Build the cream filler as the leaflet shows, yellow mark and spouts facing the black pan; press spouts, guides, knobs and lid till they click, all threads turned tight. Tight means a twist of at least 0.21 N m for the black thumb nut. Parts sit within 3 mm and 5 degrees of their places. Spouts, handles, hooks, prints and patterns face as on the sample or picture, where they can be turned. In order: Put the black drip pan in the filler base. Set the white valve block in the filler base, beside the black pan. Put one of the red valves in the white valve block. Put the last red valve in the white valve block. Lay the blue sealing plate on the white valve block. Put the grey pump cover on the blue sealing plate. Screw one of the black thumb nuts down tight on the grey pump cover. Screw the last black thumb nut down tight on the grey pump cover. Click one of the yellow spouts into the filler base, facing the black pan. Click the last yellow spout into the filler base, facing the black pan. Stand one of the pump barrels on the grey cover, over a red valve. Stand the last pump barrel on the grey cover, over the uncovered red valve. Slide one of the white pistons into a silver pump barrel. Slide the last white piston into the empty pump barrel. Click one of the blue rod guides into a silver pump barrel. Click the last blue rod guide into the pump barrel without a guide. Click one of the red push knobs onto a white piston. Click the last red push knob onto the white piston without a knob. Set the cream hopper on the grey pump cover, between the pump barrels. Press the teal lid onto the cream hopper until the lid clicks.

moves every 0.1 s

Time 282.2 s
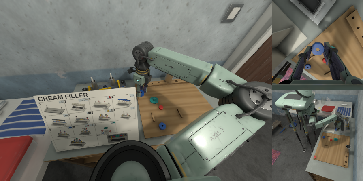C547 R505606347500600500552500585039e573553289 E493547

R458479526501479501500
R459480527500479500500
R459479527500479500500
R460479526501480500500
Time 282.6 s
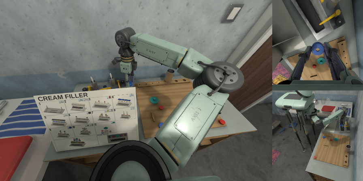C547 R489597357500600499526501597039e559550307 E493547

R460479526501480500500
R459479526501479500500
R459480526501480501500
R466483522501483500500
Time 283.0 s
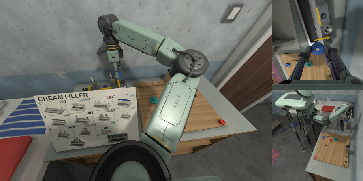C547 R469587370500600499491500600039e541547320 E493547

R473486518501486500500
R481491512501488500500
R488496508500489500500
R490505507500494500500
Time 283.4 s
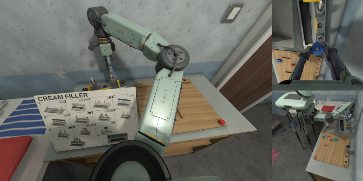C547 R460582376500600500472500596039e530546325 E493547

R489513508
R492515505
R497512501
hold
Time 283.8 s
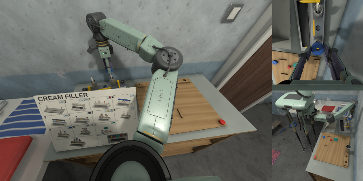C547 R456587378500600500471500596039e527549327 E493547

R501502500
hold
hold
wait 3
R501499500
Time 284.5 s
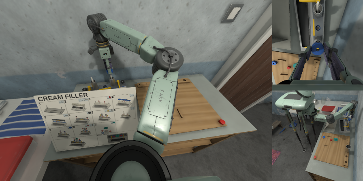C547 R457588378500600500471500596039e528549327 E493547

hold
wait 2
R500501501
R500502501500499500500
R500502500
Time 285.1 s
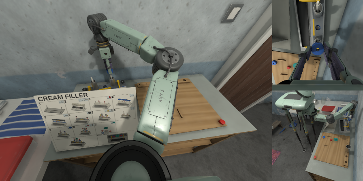C547 R457588379500600500471500596039e528549327 E493547

R500502500
R500503501
R500505500
R500506500
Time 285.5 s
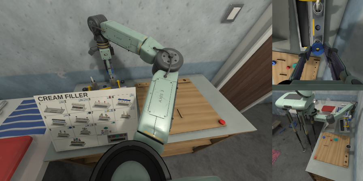C547 R457590379500600500470500595039e528550327 E493547

R500505500
R500505500
R500505500
R500505500
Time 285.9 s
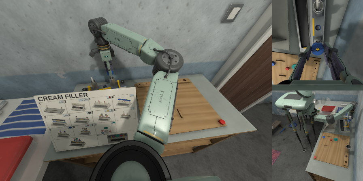C547 R457592379500600500470500595039e529551327 E493547

R500505500
R500505500
R500505500
R500506500
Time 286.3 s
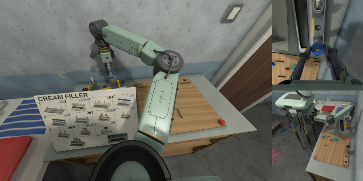C547 R457595379500600500470500595039e529552328 E493547

R500506500
R500505500
R500505500
R500506500
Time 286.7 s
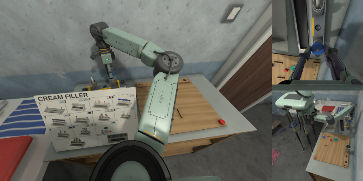C547 R457596379500600500470500595039e529553328 E493547

R500509500
R500501501500500500500
hold
hold
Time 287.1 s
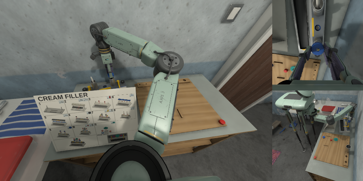C547 R457596379499600500470500595039e530553328 E493547

hold
hold
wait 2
R501500500
R501499500
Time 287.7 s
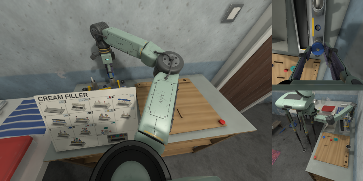C547 R457596379500600500470500595039e530553328 E493547

R500498500
R498498499
R498500499
R499503500
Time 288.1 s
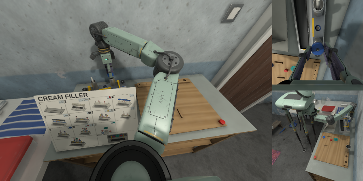C547 R457596379500600500470500595039e529553328 E493547

R500505500
R500505500
R501507501
R501509501
R500501501
